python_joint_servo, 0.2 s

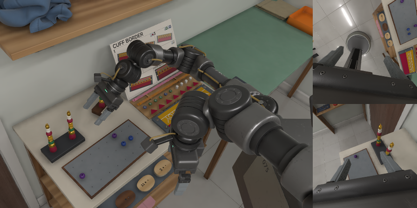R joints 69 66 -51 101 -66 -5 -91, 616 -401 251, 61 36 -71, 50 -86 0, 80. L joints 156 -8 -116 95 -41 61 -154, 383 -56 446, 0 0 -100, 0 -100 0, 110. Torso joints 752. Base. Camera 536 291 1060, -15 -67 -73, -99 9 12
right.servo_j([1.204, 1.146, -0.885, 1.760, -1.152, -0.093, -1.595])
right.gripper.move(0.080)
left.servo_j([2.717, -0.131, -2.024, 1.661, -0.714, 1.063, -2.693])
left.gripper.move(0.110)
torso.move(0.752)
base.move(0.000, 0.000, 0.000)

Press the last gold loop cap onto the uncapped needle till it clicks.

finish()
